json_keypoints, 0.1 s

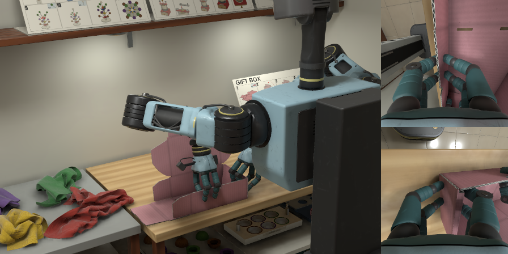R 412 -44 35, 0 36 -93, 2 93 36, 13, tips 19 -8 128, 19 22 130, -19 21 130, -19 -8 129. L 389 107 50, -24 1 -97, 97 -7 -24, 0, tips 19 3 128, 19 -9 131, -19 -7 131, -19 5 128. Base. Camera -971 953 827, 82 -47 -32, -51 -86 -3
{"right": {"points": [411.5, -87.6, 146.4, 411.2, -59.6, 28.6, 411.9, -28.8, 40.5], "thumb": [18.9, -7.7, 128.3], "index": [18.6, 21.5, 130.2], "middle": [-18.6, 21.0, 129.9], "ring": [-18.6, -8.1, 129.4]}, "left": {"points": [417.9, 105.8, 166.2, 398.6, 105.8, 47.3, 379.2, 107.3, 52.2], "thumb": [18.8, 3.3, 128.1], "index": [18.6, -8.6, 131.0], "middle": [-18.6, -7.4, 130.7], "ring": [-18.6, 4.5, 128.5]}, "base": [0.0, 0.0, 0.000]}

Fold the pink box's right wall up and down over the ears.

{"right": {"points": [412.5, -86.3, 145.9, 412.2, -52.2, 30.4, 412.6, -33.5, 37.7], "thumb": [18.9, 13.3, 116.3], "index": [18.6, -15.5, 110.2], "middle": [-18.6, -15.0, 109.9], "ring": [-18.6, 25.9, 104.5]}, "left": {"points": [417.3, 105.7, 158.3, 398.0, 106.9, 39.4, 378.6, 108.3, 44.3], "thumb": [18.7, -17.2, 114.8], "index": [18.6, 29.5, 102.2], "middle": [-18.6, 29.4, 102.4], "ring": [-18.6, -28.6, 102.7]}}
